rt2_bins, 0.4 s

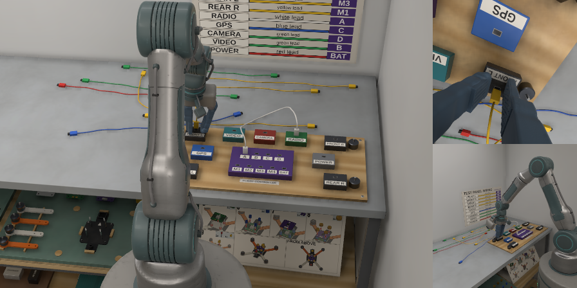R 504 -152 823, 15 3 -99, 25 97 7, 21. Base. Camera -881 94 1964, 74 -17 -65, -24 -97 -3

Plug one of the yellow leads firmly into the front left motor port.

0 131 127 132 140 176 118 194 128 128 128
